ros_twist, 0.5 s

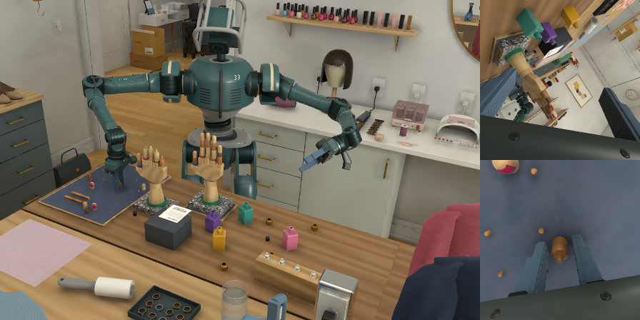R 384 -400 30, 0 0 -100, 95 -33 0, 29. L 545 305 212, 37 -85 -38, 72 0 70, 100. Base. Camera 2016 -13 960, -89 5 -45, 4 100 3

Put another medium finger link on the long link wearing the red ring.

right_twist: {linear: {x: -0.001, y: 0.000, z: -0.001}, angular: {x: 0.01, y: 0.01, z: 0.00}}
right_gripper: {position: 0.002}
left_twist: {linear: {x: 0.000, y: 0.000, z: 0.000}, angular: {x: 0.00, y: 0.00, z: 0.00}}
left_gripper: {position: 0.100}
cmd_vel: {linear: {x: 0.000, y: 0.000}, angular: {z: 0.000}}
